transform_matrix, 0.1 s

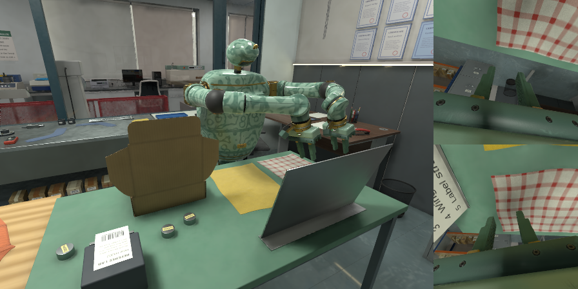R 558 47 142, 11 30 -95, -98 -13 -16, 37. L 563 232 145, 3 39 -92, -100 0 -4, 37. Base. Camera 1112 -621 475, -84 41 -34, 44 90 1
right matrix: 0.175 -0.978 0.113 0.558 -0.943 -0.134 0.305 0.047 -0.283 -0.160 -0.946 0.142; gripper: 0.037
left matrix: 0.018 -0.999 0.031 0.563 -0.920 -0.004 0.391 0.232 -0.391 -0.035 -0.920 0.145; gripper: 0.037
base: 0.000 0.000 0.000

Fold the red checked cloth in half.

right matrix: 0.086 -0.995 0.044 0.574 -0.926 -0.064 0.372 0.054 -0.367 -0.073 -0.927 0.123
left matrix: 0.009 -1.000 0.017 0.577 -0.892 -0.001 0.453 0.232 -0.453 -0.019 -0.891 0.126
